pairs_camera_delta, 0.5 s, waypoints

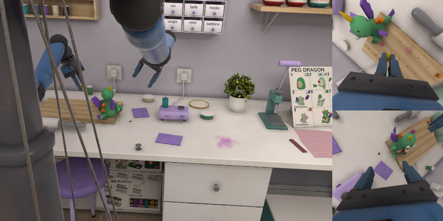R -111 -145 1314, -52 82 25, -80 -57 18, 79. L -400 -114 1323, 30 81 51, -87 45 -20, 11. Base. Camera 626, 4 -91 -42

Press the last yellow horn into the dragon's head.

R: position x=+0 y=+0 z=+0 | L: position x=+80 y=-28 z=-11 rotation rx=+14.8 ry=+29.5 rz=+0.3 grip=-11 | base forward=+0 left=+0 turn_left=+0.0
